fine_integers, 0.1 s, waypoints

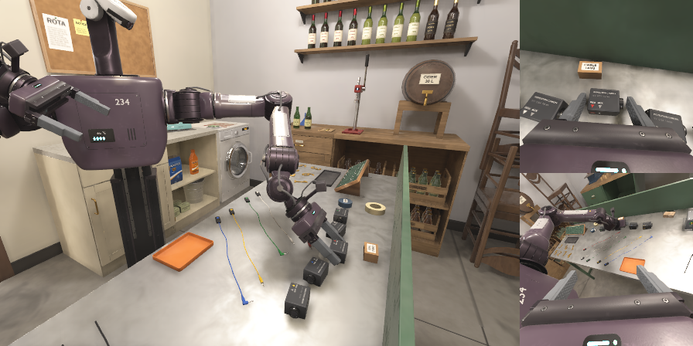R 306 -12 328, 10 84 -53, 88 -33 -35, 110. L 541 518 21, 54 54 -64, 70 -71 0, 74. Camera 967 155 400, -89 32 -32, 34 94 1
30569,-1151,32847,-19357,-10903,-7307,11000,54145,51764,2149,-23959,-9815,-11156,7400

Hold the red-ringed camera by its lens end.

30532,-1145,32835,-19347,-10902,-7317,11000,54147,51760,2150,-24011,-9767,-11179,3400
